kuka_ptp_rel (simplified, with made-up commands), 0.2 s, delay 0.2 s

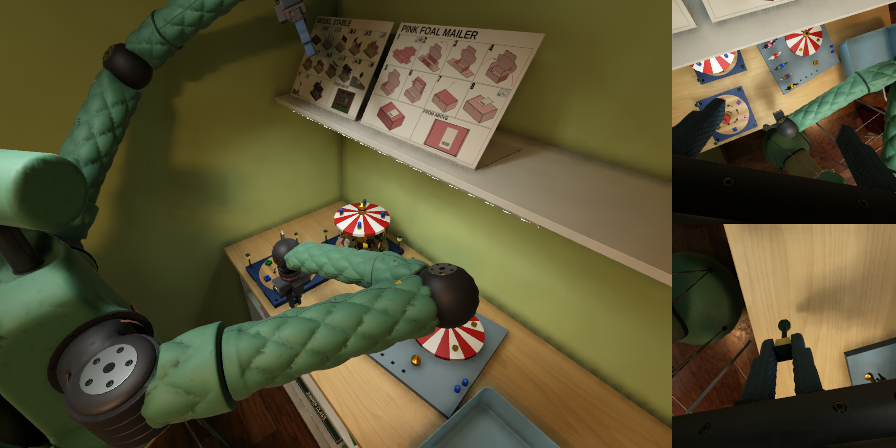R joints 96 36 -113 128 -99 72 13, 555 -61 123, 0 0 -100, 98 -18 0, 16. L joints 131 22 -87 75 127 -95 18, 740 -31 833, 12 -33 -94, -71 -69 15, 110. Torso joints 737. Base. Camera 89 -685 968, 60 55 -58, 66 -75 -4

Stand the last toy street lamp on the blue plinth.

R: PTP_REL {A1 0.70, A2 -5.23, A3 1.18, A4 -3.06, A5 1.88, A6 0.06, A7 2.79}
R: GRIP(0.0)
L: PTP_REL {A1 0.44, A2 -0.56, A3 0.26, A4 -1.40, A5 0.21, A6 -0.90, A7 -0.35}
SET_torso({t1 -10.9})
